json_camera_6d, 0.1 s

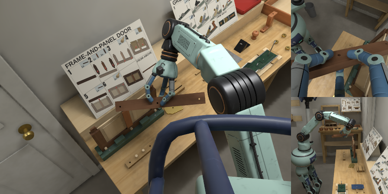R 47 11 842, -23 95 21, -65 -31 70, 29, tips 0 -23 146, 20 15 146, -17 11 150. Base. Camera 1890, -10 -56 -82
{"arm": {"position": [0.047, 0.011, 0.842], "rotation": [-0.729, -0.021, -0.684, -0.646, -0.309, 0.698], "gripper": 0.029, "thumb": [0.000, -0.023, 0.146], "index": [0.020, 0.015, 0.146], "middle": [-0.017, 0.011, 0.150]}, "base": [0.000, 0.000, 0.000]}

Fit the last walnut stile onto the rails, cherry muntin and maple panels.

{"arm": {"position": [-0.001, 0.008, 0.854], "rotation": [-0.488, 0.241, -0.839, -0.855, -0.324, 0.404], "gripper": 0.015, "thumb": [0.000, -0.020, 0.145], "index": [0.015, 0.016, 0.145], "middle": [-0.004, 0.003, 0.145]}, "base": [0.000, 0.000, 0.000]}
